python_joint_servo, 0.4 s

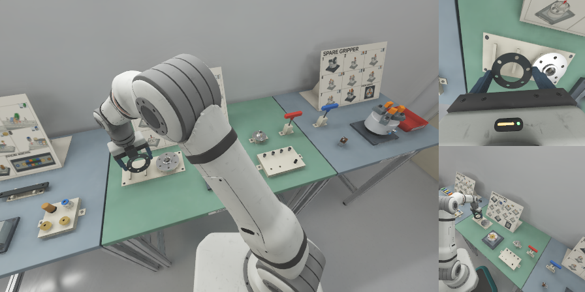R joints -53 35 92 0 53 19, 409 461 923, 0 0 -100, 56 -83 0, 88. Torso joints 462. Camera 1 150 1489, 65 0 -76, 0 -100 0
arm.servo_j([-0.922, 0.608, 1.607, 0.002, 0.927, 0.330])
arm.gripper.move(0.088)
torso.move(0.462)

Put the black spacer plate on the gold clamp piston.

arm.servo_j([-0.801, 0.428, 1.837, 0.002, 0.883, 0.364])
arm.gripper.move(0.079)
